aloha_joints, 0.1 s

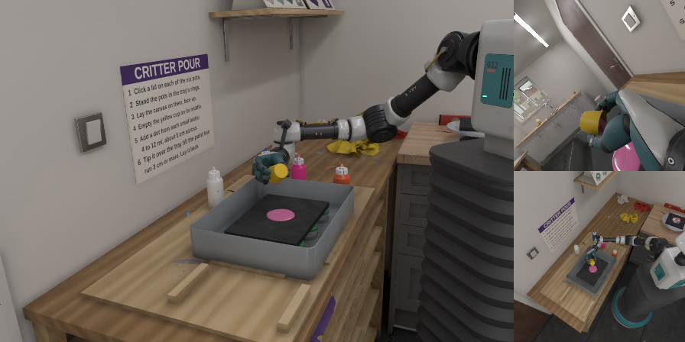R joints 13 46 74 132 -67 -10, 480 -306 184, -3 99 -14, 99 5 15, 40, tips 15 18 124, 24 73 125, 6 72 125, -10 43 56, -22 42 50. Torso joints 445. Base. Camera 847 756 568, -27 -91 -32, -95 30 -4
[0.220, 0.801, 1.294, 2.309, -1.161, -0.168, 0.42, 0.015, 0.018, 0.124, 0.024, 0.073, 0.125, 0.006, 0.072, 0.125, -0.010, 0.043, 0.056, -0.022, 0.042, 0.050, 0.445, 0.000, 0.000, 0.000]

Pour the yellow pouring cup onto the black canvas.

[0.155, 0.842, 1.508, 2.061, -1.035, -0.126, 0.26, 0.016, 0.027, 0.123, 0.023, 0.069, 0.125, 0.006, 0.068, 0.124, -0.010, 0.043, 0.056, -0.022, 0.041, 0.051, 0.445, 0.000, 0.000, 0.000]
